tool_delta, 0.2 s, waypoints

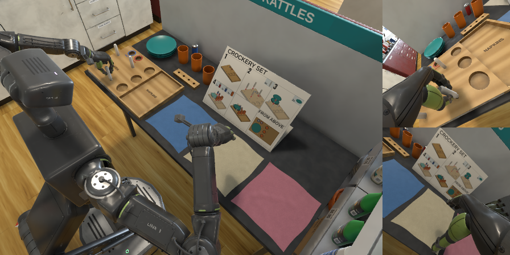R 82 752 446, -1 100 -1, 65 1 76, 96, tips 15 -12 123, 21 106 124, 4 106 125, -13 107 122, -28 104 102. L -435 867 956, 3 100 1, -71 2 -70, 9, tips 15 -34 124, 24 -58 125, 6 -57 125, -10 -43 56, -22 -42 51. Base. Camera 1753, 0 82 57, 100 0 0

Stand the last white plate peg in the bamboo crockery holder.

R500500500500500500500 L500500505500500500491t501484495i498509497m500507497r500501500l500500500
